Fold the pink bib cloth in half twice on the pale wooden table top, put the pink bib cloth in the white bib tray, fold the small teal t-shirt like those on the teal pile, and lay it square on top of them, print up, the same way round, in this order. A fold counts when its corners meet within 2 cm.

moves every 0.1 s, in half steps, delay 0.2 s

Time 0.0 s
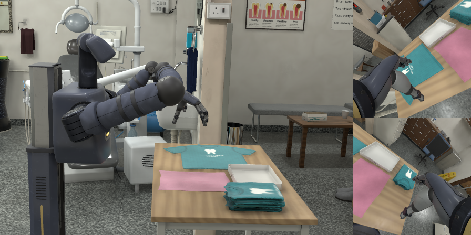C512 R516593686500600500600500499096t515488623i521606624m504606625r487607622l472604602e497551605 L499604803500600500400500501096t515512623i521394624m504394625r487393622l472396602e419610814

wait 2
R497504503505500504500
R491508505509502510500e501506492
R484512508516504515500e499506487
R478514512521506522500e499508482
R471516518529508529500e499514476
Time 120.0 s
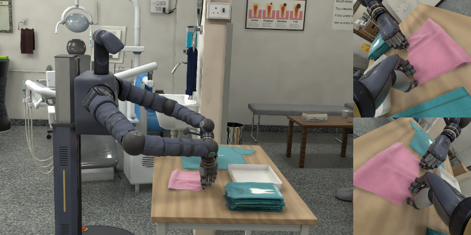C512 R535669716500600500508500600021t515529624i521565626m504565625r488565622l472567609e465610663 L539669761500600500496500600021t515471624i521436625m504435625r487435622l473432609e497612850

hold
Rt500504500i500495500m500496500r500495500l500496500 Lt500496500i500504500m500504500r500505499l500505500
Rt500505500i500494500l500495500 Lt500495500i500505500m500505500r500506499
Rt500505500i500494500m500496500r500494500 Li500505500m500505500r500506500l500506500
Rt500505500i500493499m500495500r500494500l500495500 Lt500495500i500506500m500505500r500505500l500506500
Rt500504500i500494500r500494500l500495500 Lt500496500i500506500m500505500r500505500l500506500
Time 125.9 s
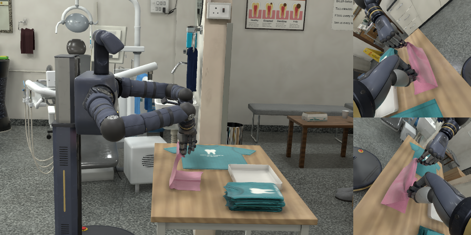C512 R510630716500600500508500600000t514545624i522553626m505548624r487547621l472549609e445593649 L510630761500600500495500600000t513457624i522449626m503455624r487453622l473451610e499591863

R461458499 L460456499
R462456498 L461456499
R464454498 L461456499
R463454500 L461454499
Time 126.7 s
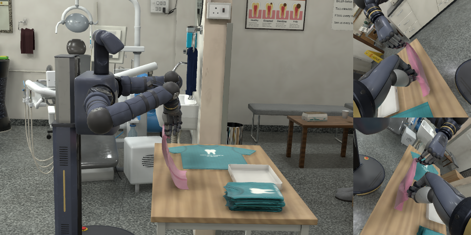C512 R493610715500600500508500600000t514545624i522553626m505548624r487547621l472549609e435585646 L493610761500600500495500600000t513457624i522449626m503455624r487453622l473451610e499579862

R468452500 L465452501e499470493
R470452501 L468452500e497468490
R471452501 L470452501e496464494
R474456500 L471456501
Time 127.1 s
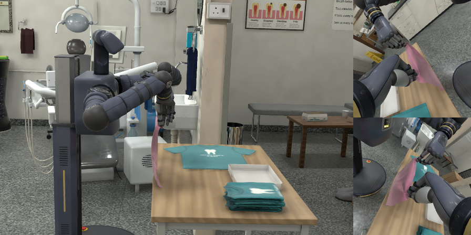C512 R486599715500600500508500600000t514545624i522553626m505548624r487547621l472549609e432583646 L485599761500600500495500600000t513457624i522449626m503455624r487453622l473451610e499571861

R478460500 L476460501
R485470500 L483470500
R489480500 L491480501
R496490500 L496488500
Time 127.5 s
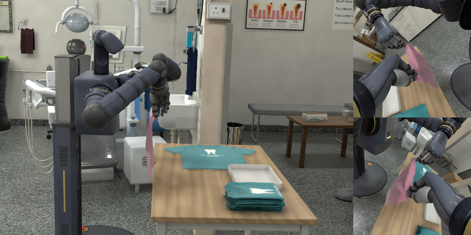C512 R481591715500600500508500600000t514545624i522553626m505548624r487547621l472549609e432582646 L480591761500600500495500600000t513457624i522449626m503455624r487453622l473451610e498565860

hold
hold
hold
hold
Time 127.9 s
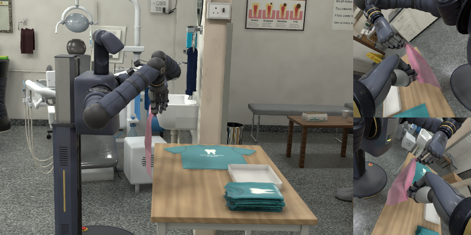C512 R480590715500600500508500600000t514545624i522553626m505548624r487547621l472549609e433582646 L479589761500600500495500600000t513457624i522449626m503455624r487453622l473451610e498564859

hold
hold
hold
hold
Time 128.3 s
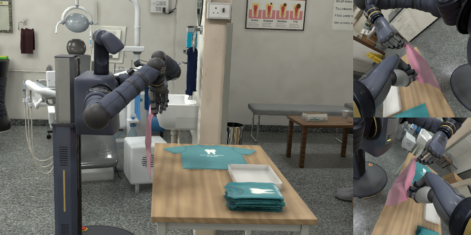C512 R480590715500600500508500600000t514545624i522553626m505548624r487547621l472549609e433582646 L479589761500600500495500600000t513457624i522449626m503455624r487453622l473451610e498564859

hold
hold
hold
hold
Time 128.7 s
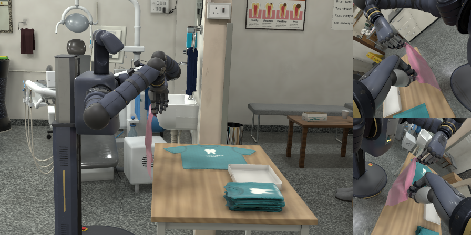C512 R480590715500600500508500600000t514545624i522553626m505548624r487547621l472549609e433582646 L479589761500600500495500600000t513457624i522449626m503455624r487453622l473451610e498564859

hold
hold
hold
R504504500 L504504502
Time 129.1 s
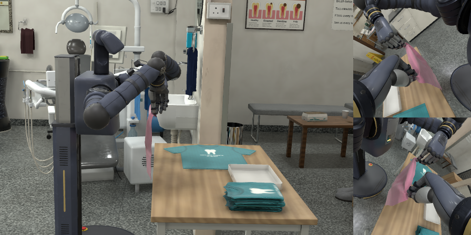C512 R480590715500600500508500600000t514545624i522553626m505548624r487547621l472549609e433582646 L479589761500600500495500600000t513457624i522449626m503455624r487453622l473451610e498564859

R511510500 L511510500
R520516499 L519518501
R526522500 L525522502
R528528501 L530526499
R530530499 L534530501
